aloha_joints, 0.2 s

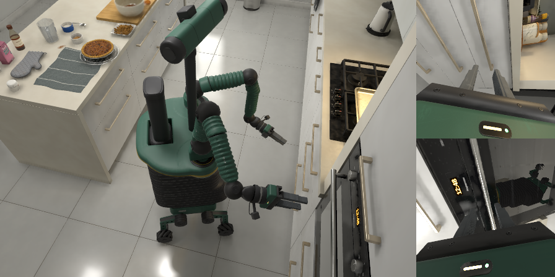R joints 81 10 4 112 -87 -62 152, 392 -615 1237, 95 -22 -20, -19 7 -98, 44. L joints 1 72 5 109 141 72 -117, 588 10 802, 73 -63 -27, -6 -45 89, 36. Torso joints 623. Base. Camera -23 -1105 2273, 8 63 -77, 99 -12 1
[0.023, 1.264, 0.088, 1.897, 2.460, 1.261, -2.045, 0.33, 1.414, 0.166, 0.070, 1.952, -1.526, -1.077, 2.655, 0.40, 0.623, 0.000, 0.000, 0.000]

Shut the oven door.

[0.022, 1.263, 0.088, 1.898, 2.460, 1.261, -2.045, 0.33, 1.417, 0.165, 0.067, 1.950, -1.535, -1.085, 2.662, 0.40, 0.623, 0.000, 0.000, 0.000]
